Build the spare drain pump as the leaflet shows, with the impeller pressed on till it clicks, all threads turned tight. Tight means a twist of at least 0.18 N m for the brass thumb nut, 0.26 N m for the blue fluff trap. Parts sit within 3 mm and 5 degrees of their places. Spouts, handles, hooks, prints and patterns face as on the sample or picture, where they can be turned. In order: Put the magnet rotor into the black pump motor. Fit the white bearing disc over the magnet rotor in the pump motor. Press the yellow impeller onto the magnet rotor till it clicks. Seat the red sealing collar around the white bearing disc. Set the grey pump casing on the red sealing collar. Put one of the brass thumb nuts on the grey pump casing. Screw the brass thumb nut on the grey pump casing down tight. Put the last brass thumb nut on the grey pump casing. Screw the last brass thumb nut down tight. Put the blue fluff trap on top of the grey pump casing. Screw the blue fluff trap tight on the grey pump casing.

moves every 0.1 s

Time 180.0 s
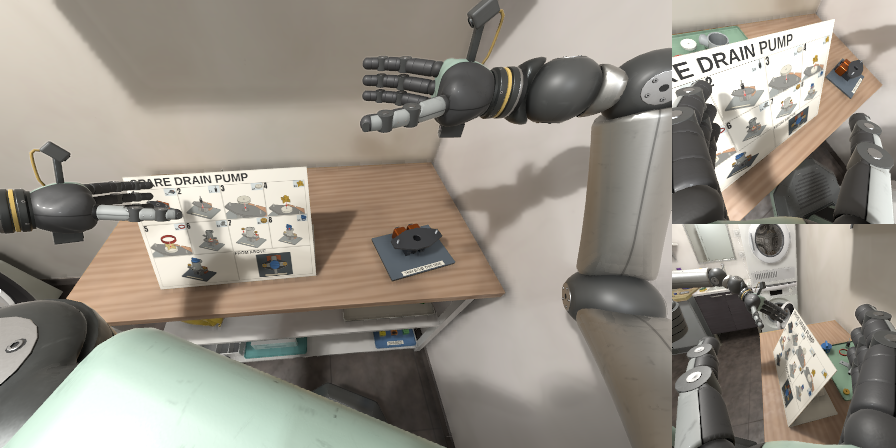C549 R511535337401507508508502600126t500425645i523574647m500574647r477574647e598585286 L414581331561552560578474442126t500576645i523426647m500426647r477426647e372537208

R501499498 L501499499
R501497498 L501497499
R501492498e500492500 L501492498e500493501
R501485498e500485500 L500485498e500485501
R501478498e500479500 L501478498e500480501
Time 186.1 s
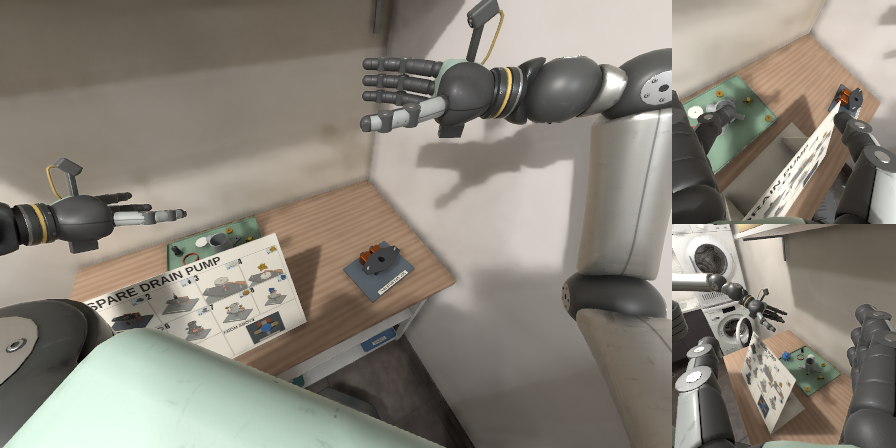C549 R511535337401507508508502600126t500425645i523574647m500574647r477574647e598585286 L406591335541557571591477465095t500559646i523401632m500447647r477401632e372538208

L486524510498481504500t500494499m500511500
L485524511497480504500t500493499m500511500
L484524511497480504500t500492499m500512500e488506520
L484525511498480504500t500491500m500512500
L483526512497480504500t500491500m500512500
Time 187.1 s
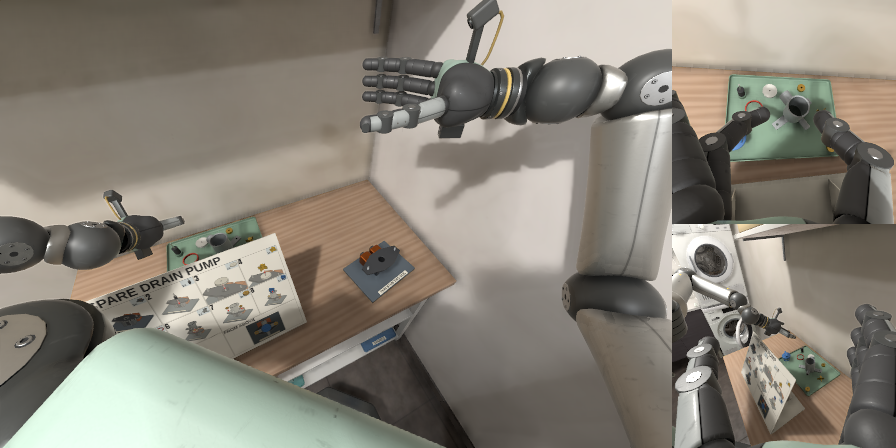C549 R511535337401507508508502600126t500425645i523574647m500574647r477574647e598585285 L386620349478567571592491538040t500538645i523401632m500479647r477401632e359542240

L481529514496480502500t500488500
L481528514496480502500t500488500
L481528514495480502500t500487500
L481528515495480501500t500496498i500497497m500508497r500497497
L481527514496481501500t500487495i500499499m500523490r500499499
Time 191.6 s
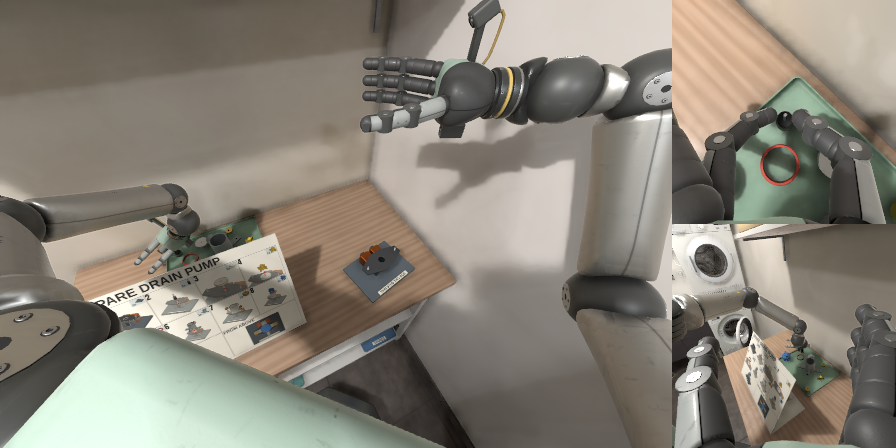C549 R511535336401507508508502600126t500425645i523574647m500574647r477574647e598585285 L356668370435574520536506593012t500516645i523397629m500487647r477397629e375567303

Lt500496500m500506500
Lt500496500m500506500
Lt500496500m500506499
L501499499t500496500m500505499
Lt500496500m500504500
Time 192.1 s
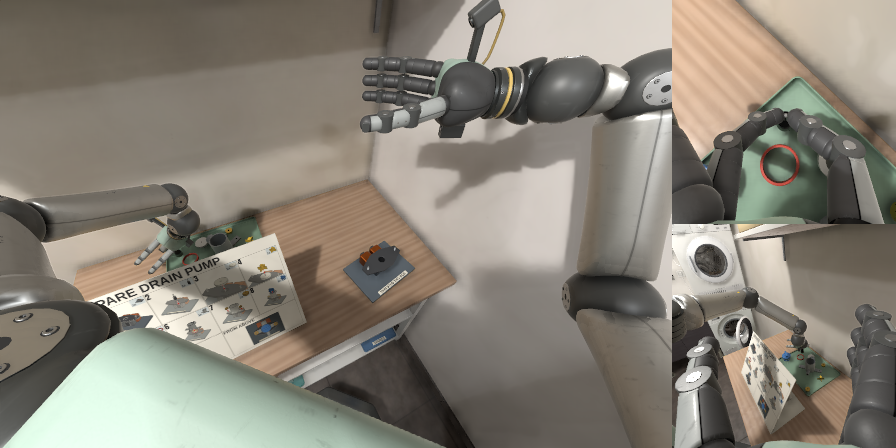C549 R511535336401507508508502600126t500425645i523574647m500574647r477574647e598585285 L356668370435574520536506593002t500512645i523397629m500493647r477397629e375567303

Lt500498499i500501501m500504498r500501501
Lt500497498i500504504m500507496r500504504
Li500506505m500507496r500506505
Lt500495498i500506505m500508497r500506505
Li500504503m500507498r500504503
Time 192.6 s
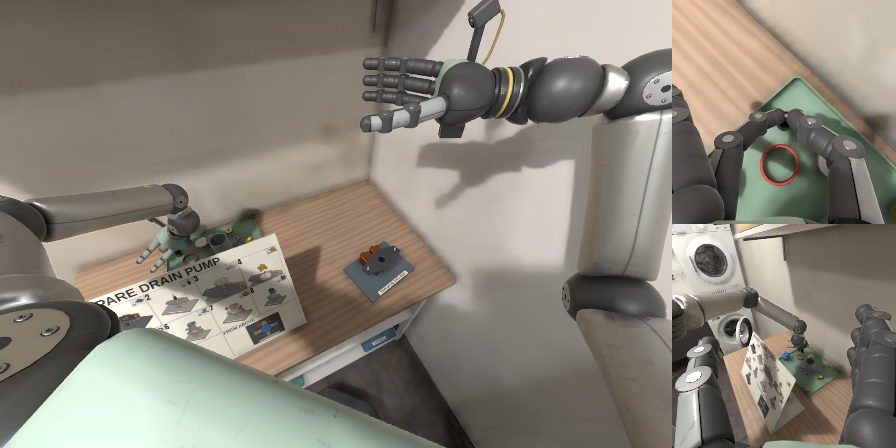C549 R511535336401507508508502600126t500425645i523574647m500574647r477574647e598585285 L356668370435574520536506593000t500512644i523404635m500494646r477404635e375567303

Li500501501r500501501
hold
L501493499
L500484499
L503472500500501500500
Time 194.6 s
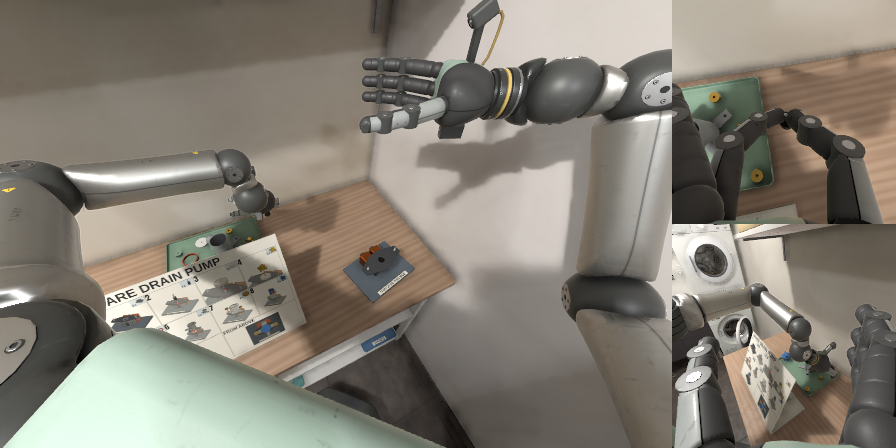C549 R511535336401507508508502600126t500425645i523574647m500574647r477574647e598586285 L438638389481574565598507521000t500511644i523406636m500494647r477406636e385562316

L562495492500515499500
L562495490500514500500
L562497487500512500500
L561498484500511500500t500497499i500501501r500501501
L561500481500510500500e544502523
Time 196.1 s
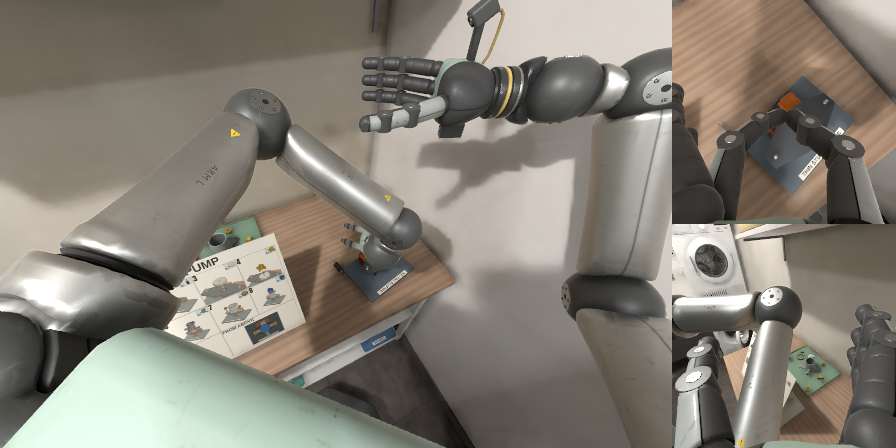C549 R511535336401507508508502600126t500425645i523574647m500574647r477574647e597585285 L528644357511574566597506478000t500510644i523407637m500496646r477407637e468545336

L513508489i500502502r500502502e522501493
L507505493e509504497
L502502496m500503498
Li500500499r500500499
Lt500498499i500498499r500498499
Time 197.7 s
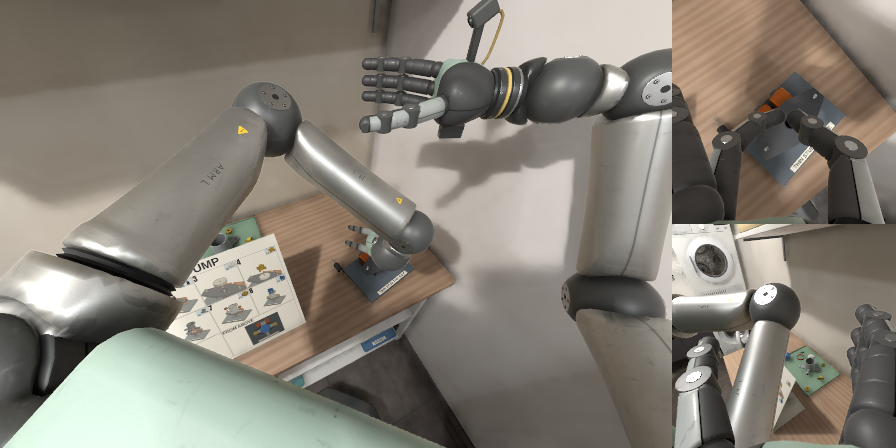C549 R511535336401507508508502600126t500425645i523574647m500574647r477574647e597585285 L530641355510576564598505479006t500514644i523404635m500491646r477404635e472540334

L485488503481489495500e464481507
L482498504477487494500t500506500
L480505506474486494500
L479508506474486494500e455519509
L479510506474486494500
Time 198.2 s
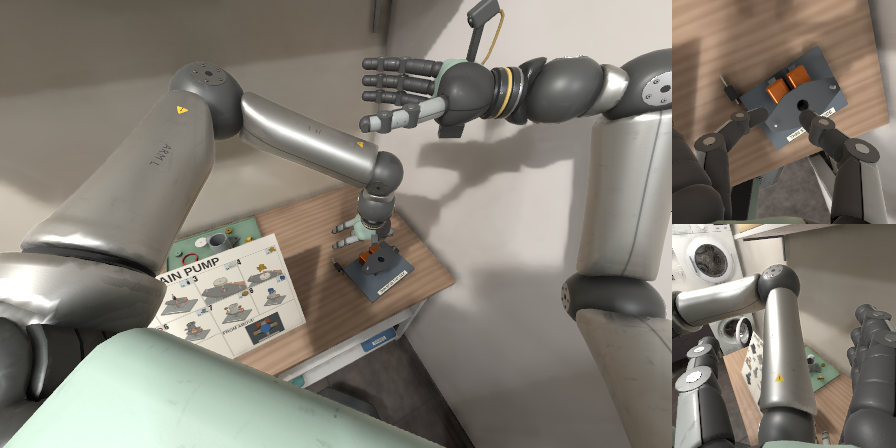C549 R511535336401507508508502600126t500425645i523574647m500574647r477574647e598585285 L521641356508595529599491504030t500524645i523398629m500477647r477398629e450539338

L478514505474486494500
L478519505475486493500
L477524505475486494500
L477528506474486494500
L477532505475486494500
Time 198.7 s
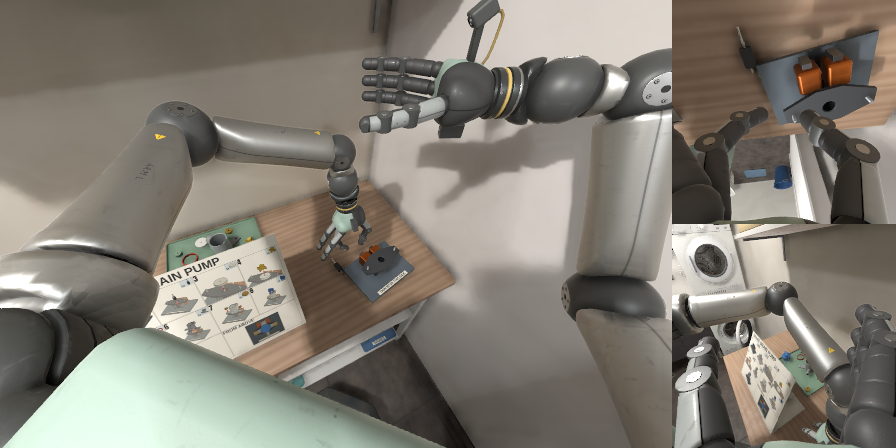C549 R511535336401507508508502600126t500425645i523574647m500574647r477574647e598585285 L511651358515598489594489533030t500525645i523398629m500477647r477398629e436552339

L477531504477487494500
L479528503480488495500
L482524503483490496500
L485520502487493497500
L489514501491495498500
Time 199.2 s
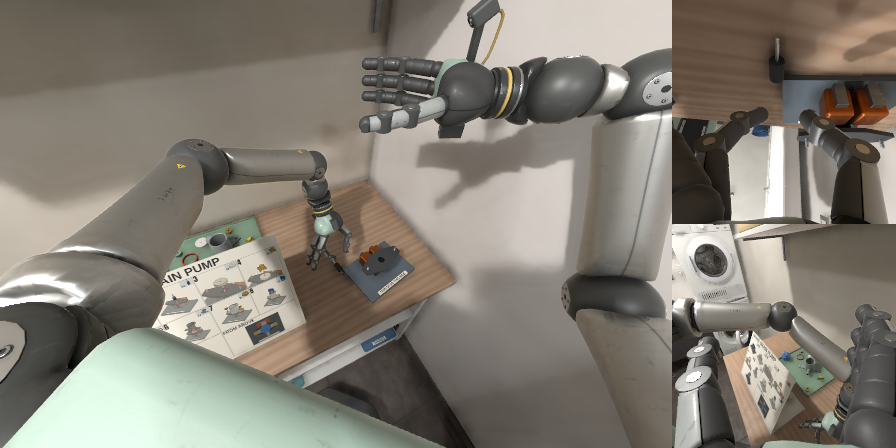C549 R511535336401507508508502600126t500425645i523574647m500574647r477574647e598585285 L500667360531585457582499557030t500525645i523398629m500477647r477398629e437567338

L493508500494497498500
L497503499497498499500
hold
hold
L500499498
hold
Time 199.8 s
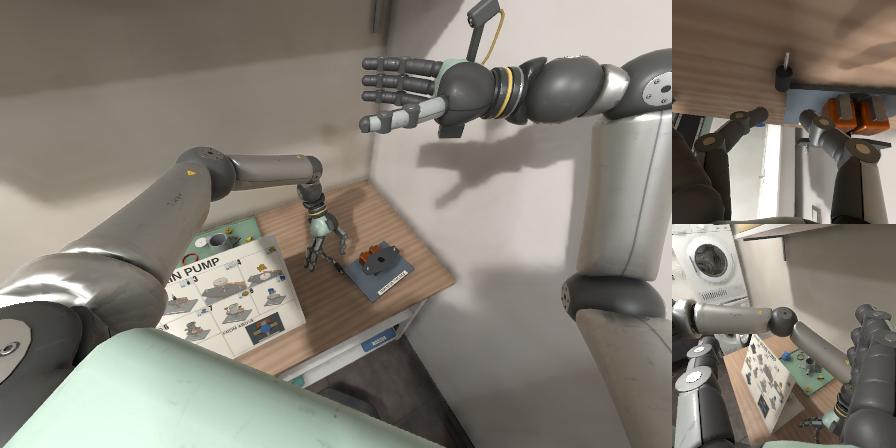C549 R511535336401507508508502600126t500425645i523574647m500574647r477574647e598585285 L498669361534582453580501559030t500525645i523398629m500477647r477398629e438569338

hold
L500500498
L500500497
hold
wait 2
L498507499
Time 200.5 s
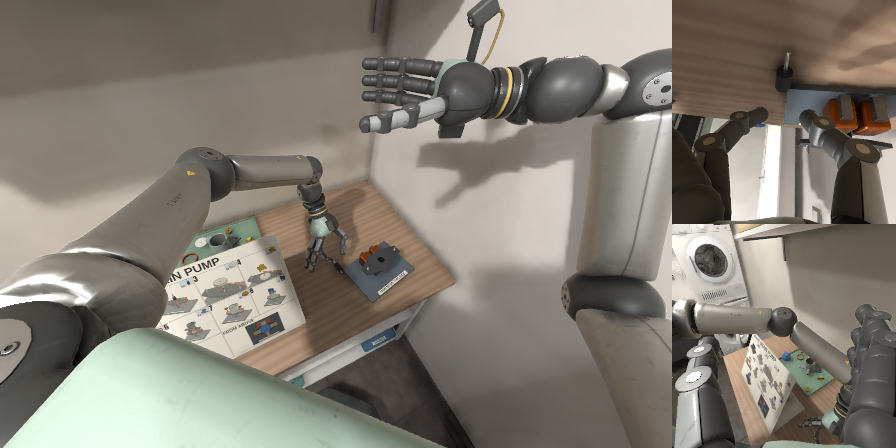C549 R511535336401507508508502600126t500425645i523574647m500574647r477574647e598585285 L498670360534582453580501559030t500525645i523398629m500477647r477398629e438569338

L497516499500499500500
L498522499500498500500
L499522499
L500518498
L500512498
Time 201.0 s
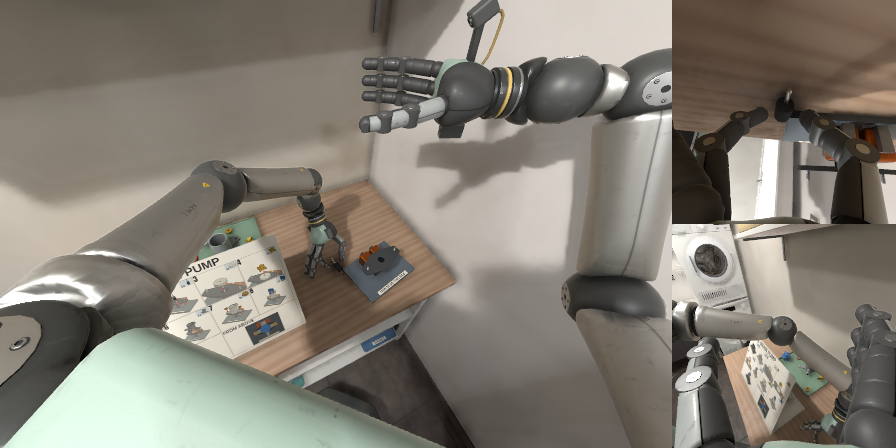C549 R511535336401507508508502600126t500425645i523574647m500574647r477574647e598585285 L497679361535581454579501561030t500525645i523398629m500477647r477398629e443576336

L500505498
hold
hold
hold
hold
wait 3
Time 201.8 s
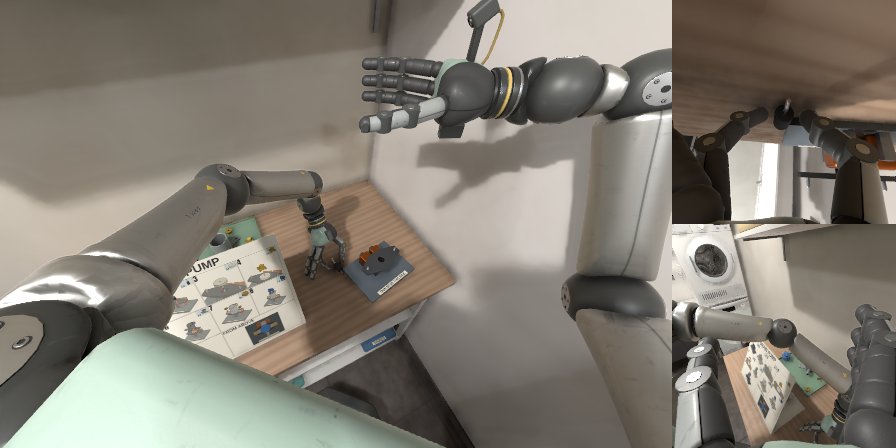C549 R511535336401507508508502600126t500425645i523574647m500574647r477574647e598585285 L497682361535582454579501561030t500525645i523398629m500477647r477398629e443577336

Lt500496500m500504500
Lt500495500m500505500
Lt500495500m500505500
Lt500495500m500505500
Lt500495500m500505500
Lt500495500m500505500
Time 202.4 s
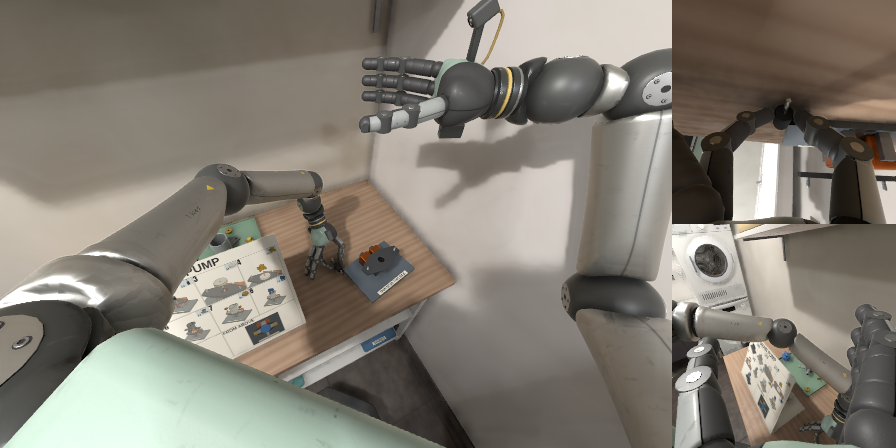C549 R511535336401507508508502600126t500425645i523574647m500574647r477574647e598585285 L497682361535582454579501561017t500518645i523398629m500483647r477398629e443577336

Lt500495500m500506500
Lt500498499i500501501m500505498r500501501
Lt500495498i500504504m500509496r500504504
L500499498i500506505r500506505
Lt500493498i500506505m500510497r500506505
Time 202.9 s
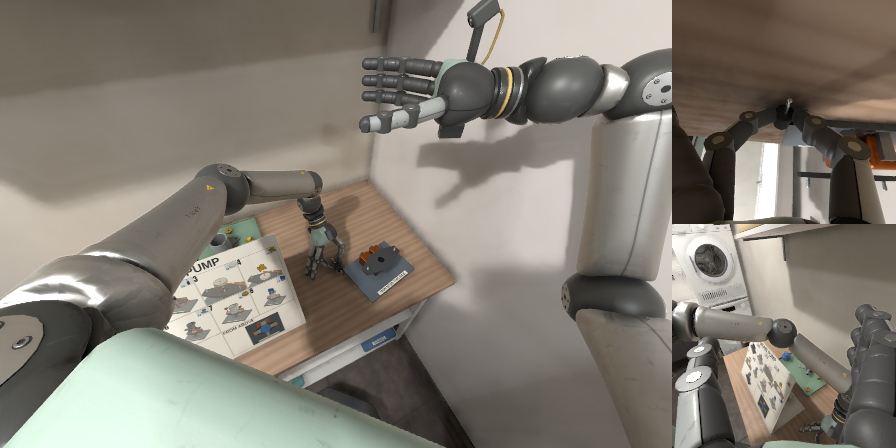C549 R511535336401507508508502600126t500425645i523574647m500574647r477574647e598585285 L497682361535582454579501561014t500517645i523399631m500485647r477399631e443577336

Li500506505m500509497r500506505
Li500506505r500506505
Li500507505r500507505
Li500504503r500504503
L500494498
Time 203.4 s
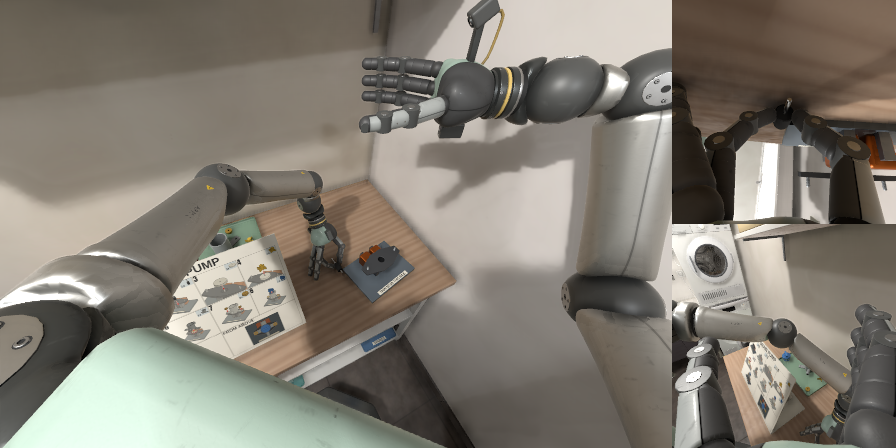C549 R511535336401507508508502600126t500425645i523574647m500574647r477574647e598585285 L497682361535582454579501561014t500517645i523408638m500485647r477409639e443577336

L500486498i500502501r500502501
L500475498501501500500i500501500r500501500
L501464497503501500500t500496499i500501500m500505499
L506458496509504501500t500497499i500503502r500503501
L514460494518508503500t500500501i500487490m500497503r500487490
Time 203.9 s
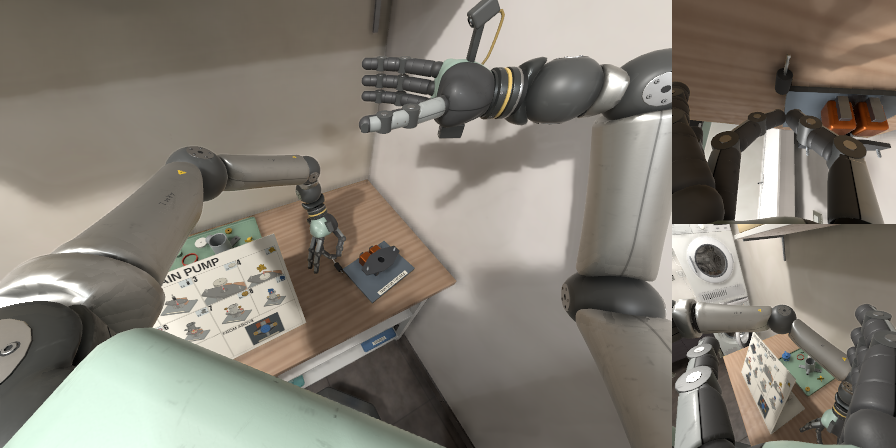C549 R511535336401507508508502600126t500425645i523574647m500574647r477574647e598585284 L497670361534583457580498560000t500511644i523410639m500494644r477411639e433567338

L520467493525511504500t500498501m500500502
L521476493527511503500m500501502
L515486495518508502500t500497501m500503501
L505496497506503501500t500496500m500503500r500498498
Lt500498499m500504498r500499500
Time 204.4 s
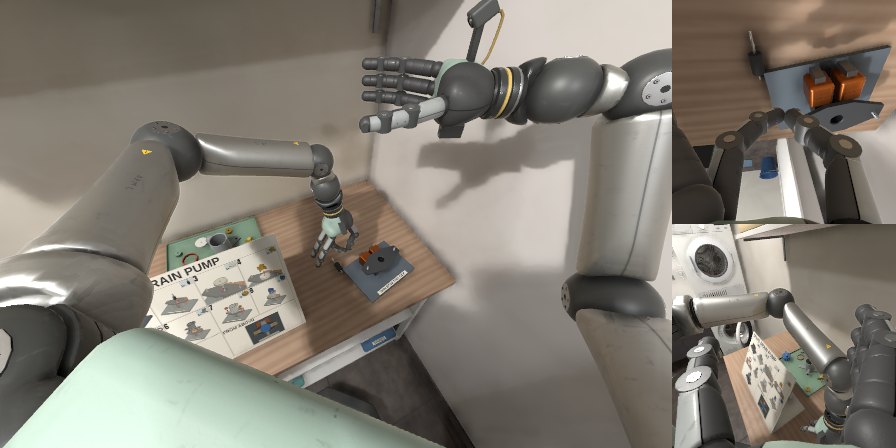C549 R511535336401507508508502600126t500425645i523574647m500574647r477574647e598585285 L505657359524596486589484542000t500509645i523398629m500494647r477398630e427558338

Lt500494498i500505504m500510496r500504504
Lt500497498i500506505m500507497r500506505
Li500506505
L500500498499500500500t500497499i500505504m500505498
L497505499496499500500t500502500i500501500m500499499r500498499
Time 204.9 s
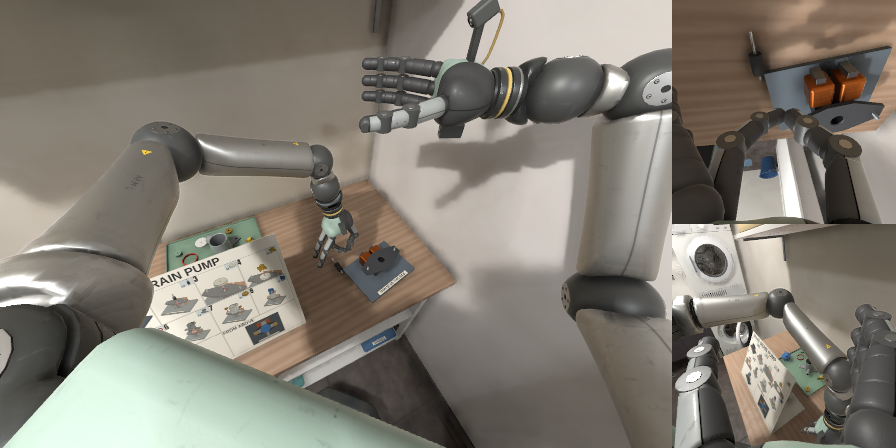C549 R511535336401507508508502600126t500425645i523574647m500574647r477574647e598585285 L505658359524596485589484542000t500509645i523404634m500495647r477404634e427558338

L494512500491497499500t500510500i500496497m500489500r500495496
L490522501485495498500t500515500i500493494m500483500r500494495
L486529502480494498500t500514500i500494495
L485532501479494498500m500490500r500498498
L488531500481494498500
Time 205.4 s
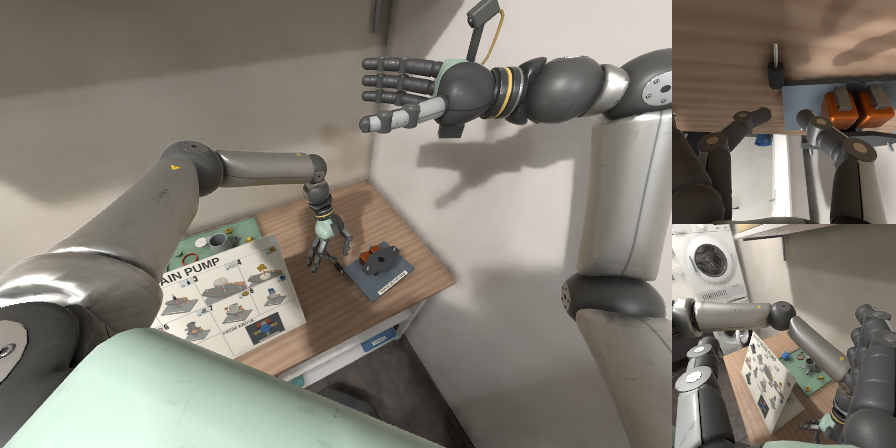C549 R511535336401507508508502600126t500425645i523574647m500574647r477574647e598585285 L500670359529587460585496553026t500523645i523398630m500479647r477398629e435568338

L493528500488496499500
L498524500
L499518498500500500500
L499511498
L499505499
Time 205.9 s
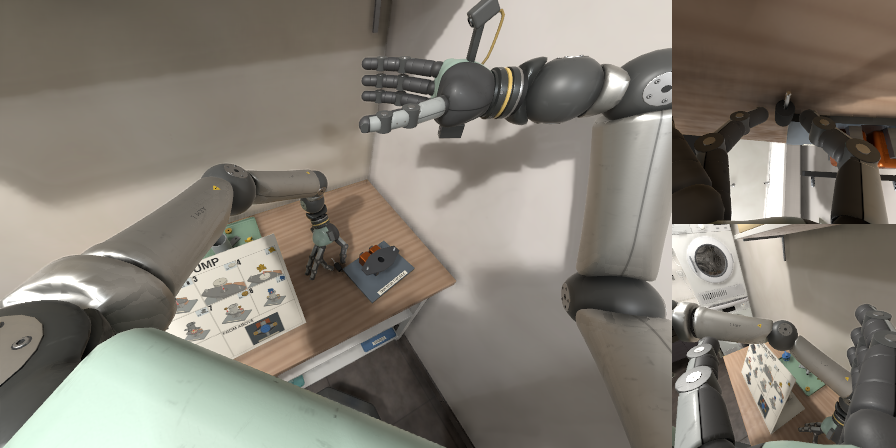C549 R511535336401507508508502600126t500425645i523574647m500574647r477574647e598585285 L498682360532582452583501556030t500525645i523398629m500477647r477398629e447577336

hold
L500499498
hold
Lt500498500m500502500
L500500498t500495500m500505500
hold
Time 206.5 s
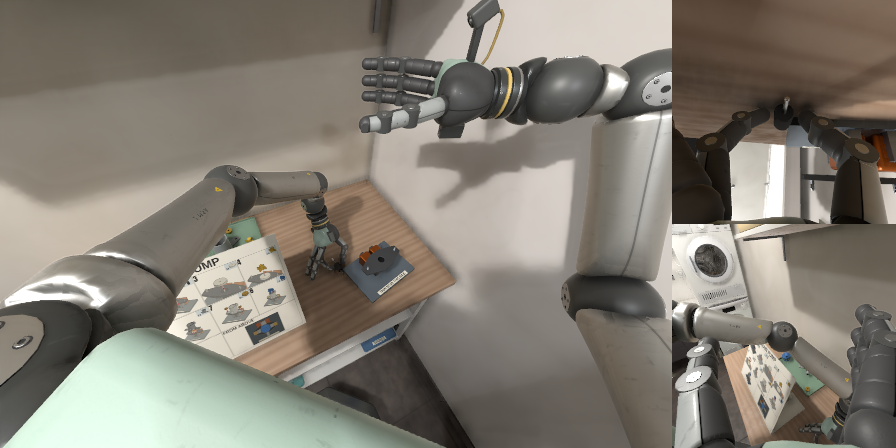C549 R511535336401507508508502600126t500425645i523574647m500574647r477574647e598585285 L498682360532582452583500556027t500523645i523398629m500479647r477398629e447578336

Lt500495500m500505500
Lt500495500m500505500
Lt500495500m500505500
Lt500495500m500505500
L499499497t500499500m500501500
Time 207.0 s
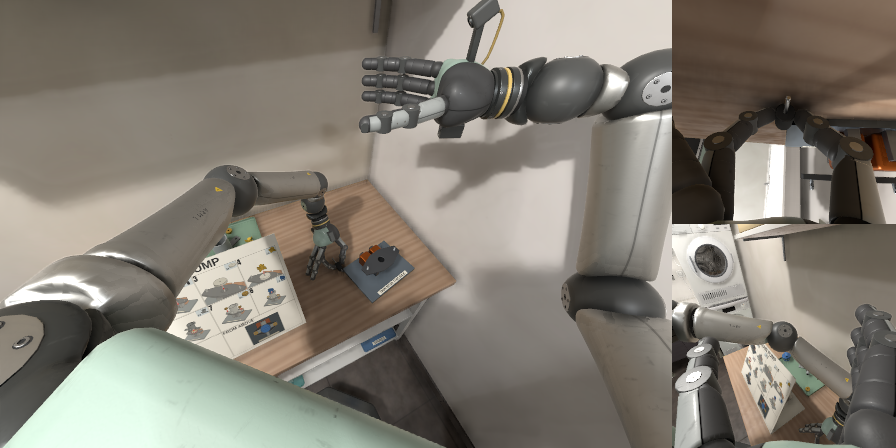C549 R511535336401507508508502600126t500425645i523574647m500574647r477574647e598585285 L498682360532582453583500556016t500519645i523398629m500485647r477398629e447578336

L499491497t500497499i500501501m500506498r500502501
L499480497t500495498i500505504m500509496r500506505
L501467498502501500500t500497498i500506505m500506497r500506505
L503460496505502501500t500497499i500506505m500503499
L509460495514506502500i500506504r500506504
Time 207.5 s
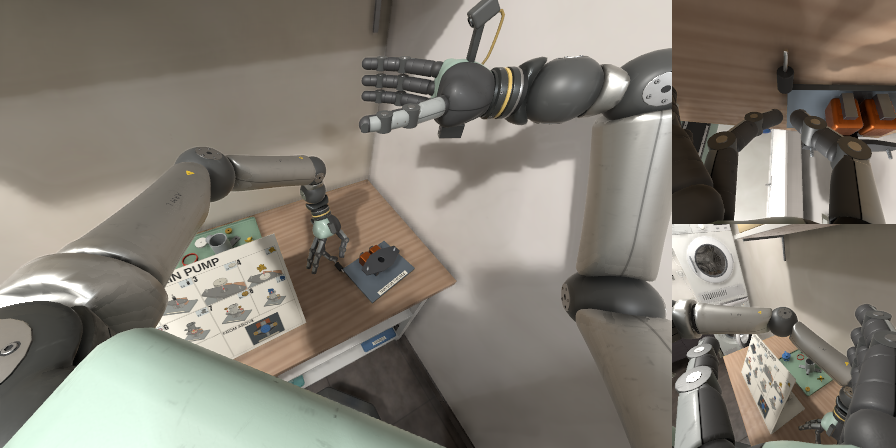C549 R511535336401507508508502600126t500425645i523574647m500574647r477574647e598585284 L499670359531584455583499555006t500515644i523403634m500491644r477403634e438569338

L516465494522510503500t500499501i500494495m500498502r500494495
L520472493526512504500t500498501i500493494m500500502
L521479493527512504500t500498501m500501502
L521484493528511503500t500496501m500503501
L521485493528512503500t500496500m500505500
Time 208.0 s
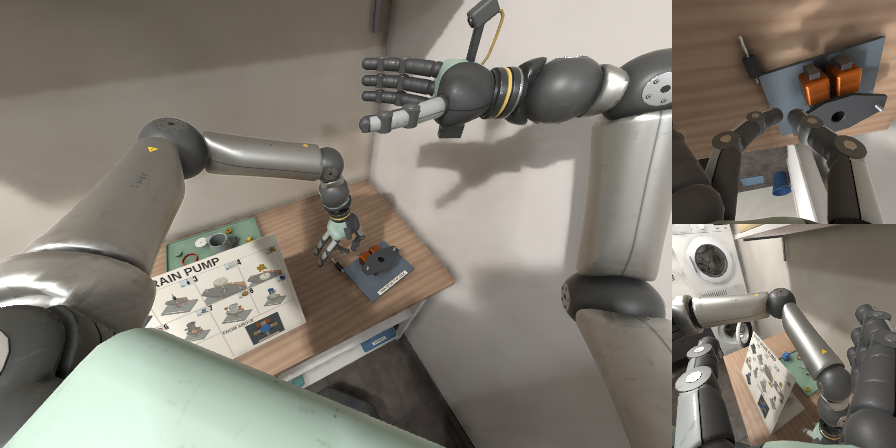C549 R511535336401507508508502600126t500425645i523574647m500574647r477574647e598585285 L509656358519598499594482529002t500512645i523398629m500492647r477398629e430557339

L520487493528512504500t500495500
L520489494528511504500t500495500
L522491493529512504500t500497500m500501500
L522492494529512504500t500497498i500501501m500507497r500502501
L522494494528512504500t500497498i500503503r500505504e543497501
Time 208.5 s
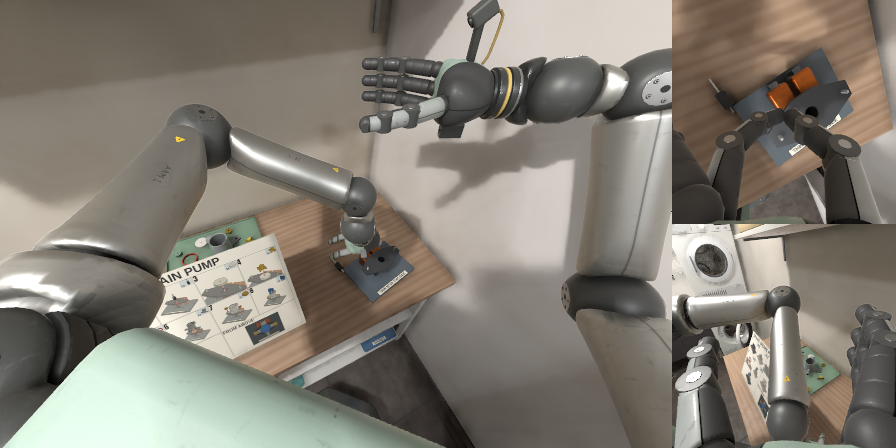C549 R511535336401507508508502600126t500425645i523574647m500574647r477574647e598585285 L521651356517588545598483497000t500509645i523398629m500495647r477399630e443552340

L521496494528511504500i500504503r500505504e548501496
L520498494526510503500i500505504m500506498
L519501494523510503500i500505504r500504503
L516505496519508502500r500504503
L513510497515506501500i500504503r500504503
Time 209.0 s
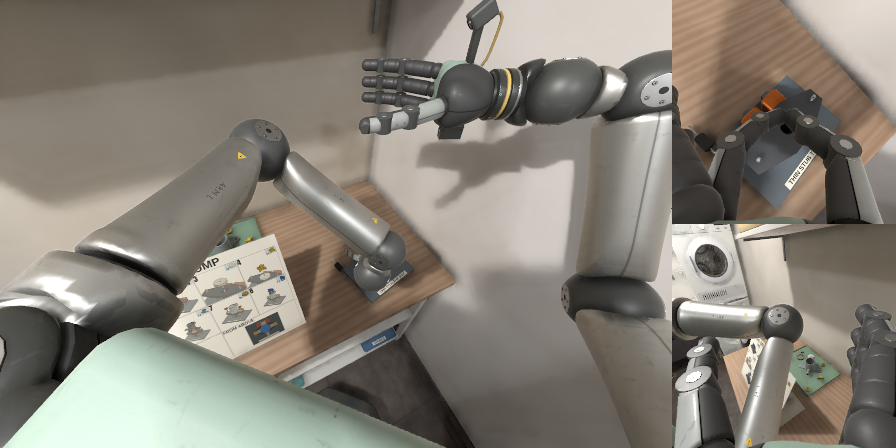C549 R511535336401507508508502600126t500425645i523574647m500574647r477574647e597586285 L530651355523566572597494475000t500509645i523404634m500495647r477404634e466556337

L509510497511504501500i500504503r500503503
L506507497507502501500i500504503r500503503
L502504498504501501500t500497499r500503502
Lm500505498r500502501
Li500501501
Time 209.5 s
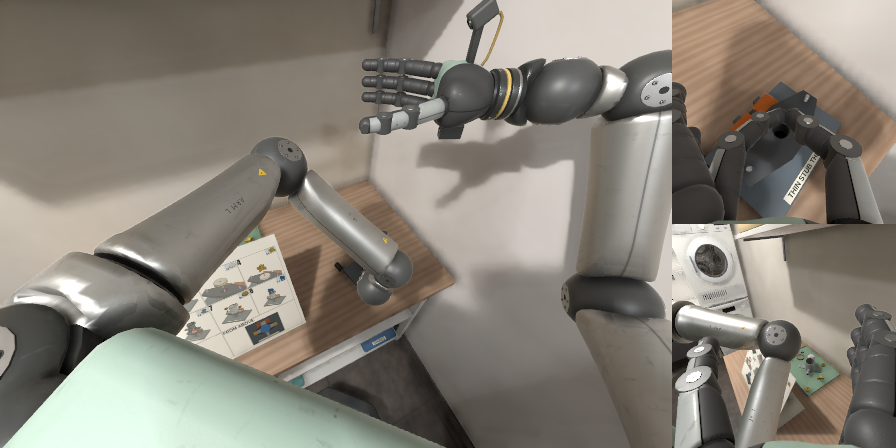C549 R511535336401507508508502600126t500425645i523574647m500574647r477574647e597586285 L534655354525557578595499470000t500509645i523408638m500495647r477409638e473562334

Lr500501500
Lt500498499
hold
L498499499498499499500t500499499i500499499m500502498r500498499
L496500499494497498500t500506500i500495496m500493500r500494496
L492501500488495498500t500514500i500490492m500484500r500492494
L488502502483493498500t500515500i500490492m500482500r500491493
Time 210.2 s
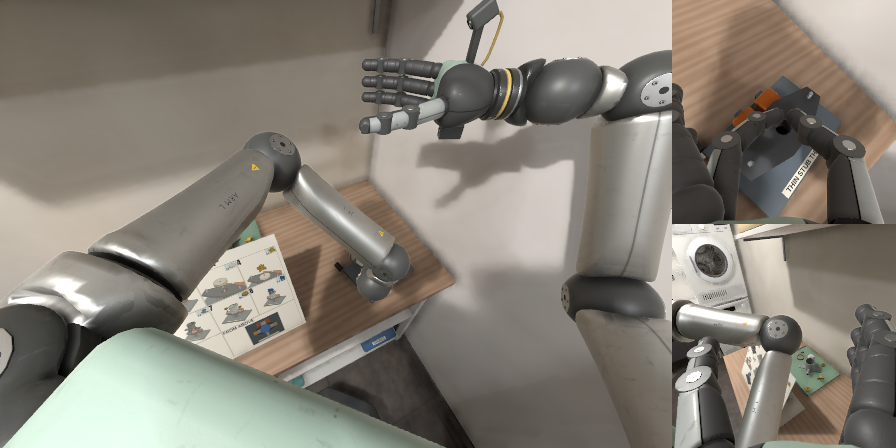C549 R511535336401507508508502600126t500425645i523574647m500574647r477574647e597586285 L533655354524562575596495473001t500512645i523406636m500492646r477407636e469560336

L484503504478490497500
L482505503475489496500m500493500
L481505504473488495500r500497498
L480505505471488495500t500501500
L480505505471488495500
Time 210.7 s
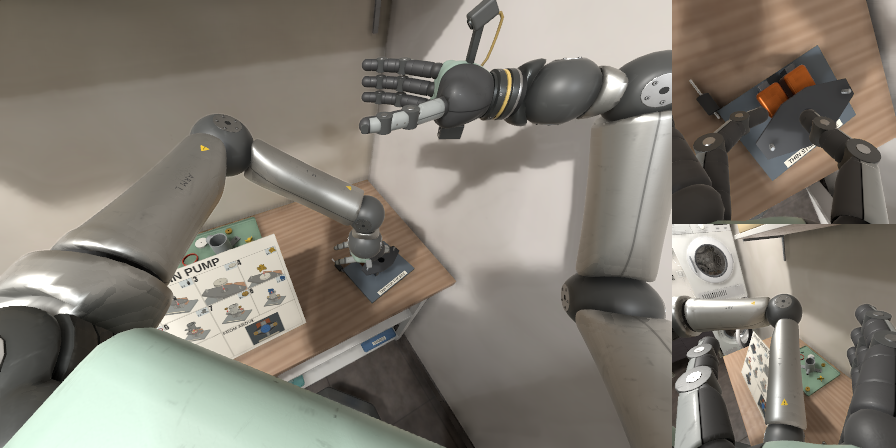C549 R511535336401507508508502600126t500425645i523574647m500574647r477574647e598586285 L523659356517590541598481502030t500525645i523398630m500477646r477397629e448555340

L479506505472488495500
L478507505472488496500
L477508505471488496500
L477509505471488495500
L476509505472488495500
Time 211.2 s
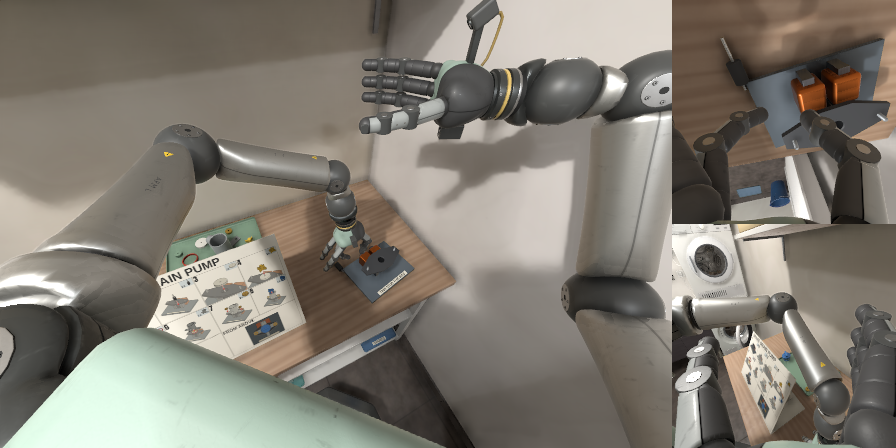C549 R511535336401507508508502600126t500425645i523574647m500574647r477574647e598586285 L512663358520598499593482532031t500525645i523398629m500477646r477397629e433560339

L478509504473488496500
L480509504475489496500
L481511503479491497500
L483513502483493498500
L487512501487495498500
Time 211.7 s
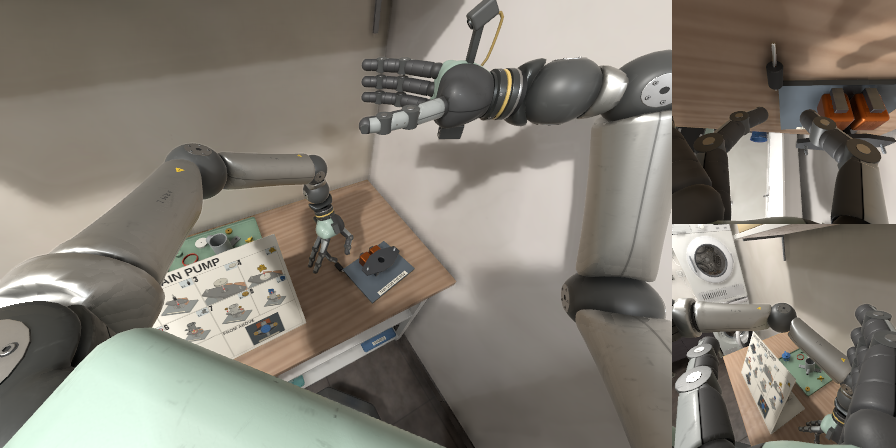C549 R511535336401507508508502600126t500425645i523574647m500574647r477574647e598586284 L501669360530587462583495555031t500525645i523398629m500477646r477397629e436569338

L491509500491496498500
L494505499495498499500
L497502498
hold
hold
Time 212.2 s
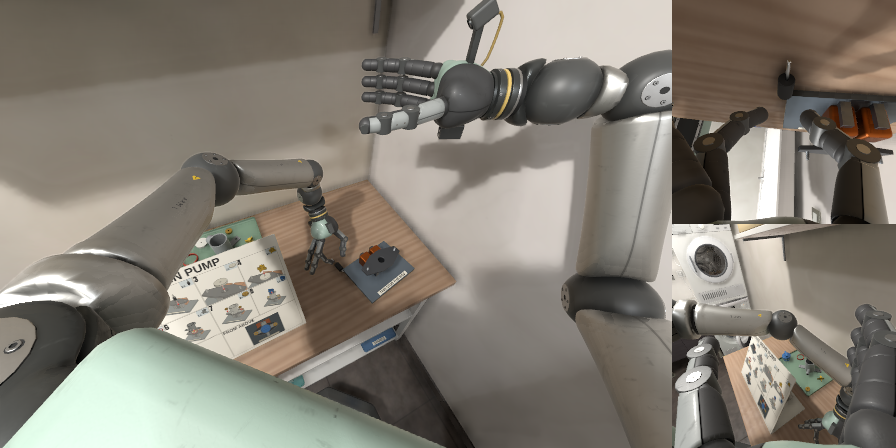C549 R511535336401507508508502600126t500425645i523574647m500574647r477574647e598586284 L498673360534581453580501560031t500525645i523398629m500477646r477397629e440572337

hold
L501506498
L501513498
L500517498
L499518498
L500514498
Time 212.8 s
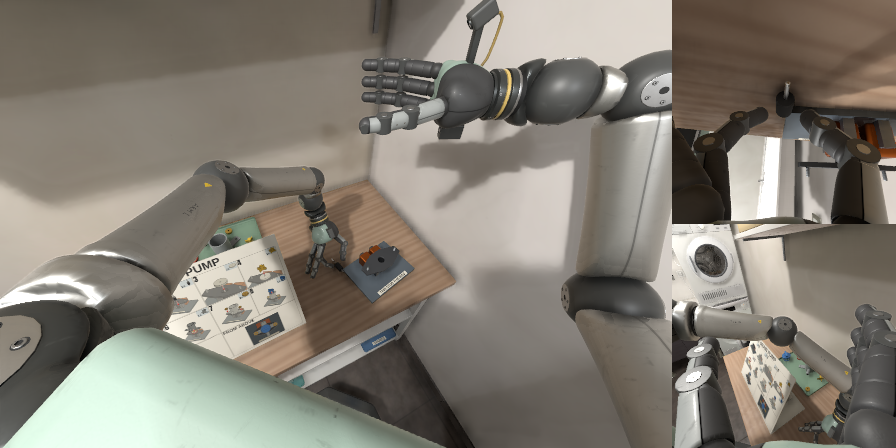C549 R511535336401507508508502600126t500425645i523574647m500574647r477574647e598586284 L498680360534581453580501560031t500525645i523398629m500477646r477397629e444576336

L500510498
L500504498
hold
hold
Lt500497500m500503500
Lt500495500m500505500
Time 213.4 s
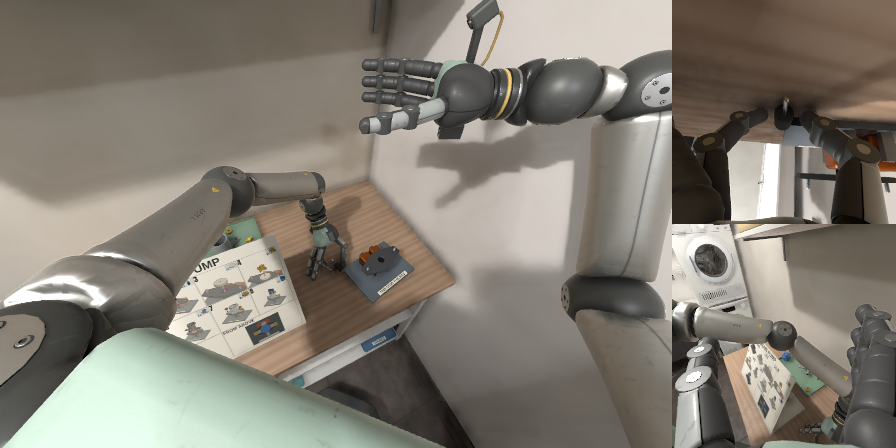C549 R511535336401507508508502600126t500425645i523574647m500574647r477574647e598586285 L498683360534582453580501560031t500525645i523398629m500477646r477397629e446578336

hold
Lt500495500m500505500
Lt500495500m500505500
Lt500495500m500505500
Lt500495500m500505500
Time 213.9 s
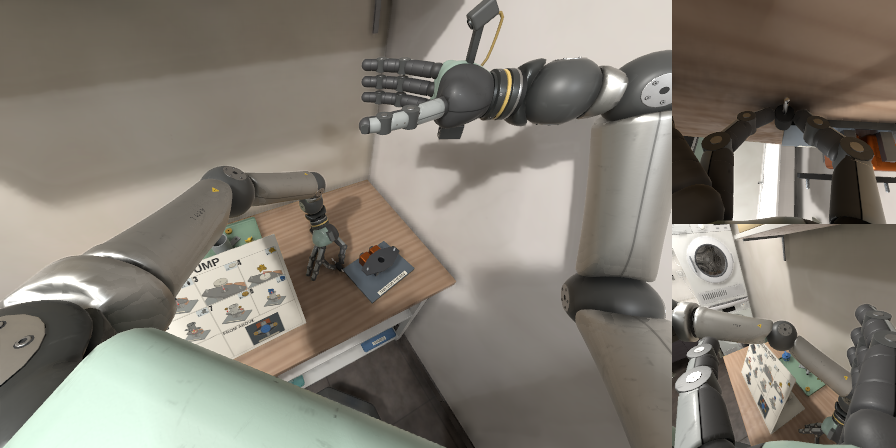C549 R511535336401507508508502600126t500425645i523574647m500574647r477574647e598586284 L498683360534582453580501560017t500519645i523398629m500483647r477397629e446578336

Lt500499499m500503499
Lt500496498i500502502m500508497r500502502
Lt500493497i500506505m500513495r500505505
Lt500492497m500513495r500508506
Lt500491497i500506505r500507506
